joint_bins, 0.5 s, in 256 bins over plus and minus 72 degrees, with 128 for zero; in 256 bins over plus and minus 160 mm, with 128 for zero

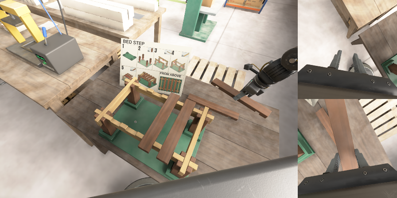R joints 92 75 -109 93 -59 3 -103, 477 -550 143, 21 12 -97, 52 -86 0, 45. L joints 113 78 -112 110 -73 -7 -55, 478 534 256, 34 3 -94, 9 -100 0, 36. Torso joints 791. Base. Head -10 53. Camera 123 -13 699, 59 -10 -80, -17 -98 0

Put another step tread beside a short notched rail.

142 116 132 162 110 114 197 73 128 128 128 128 128 128 128 83 127 128 128 128 128 128
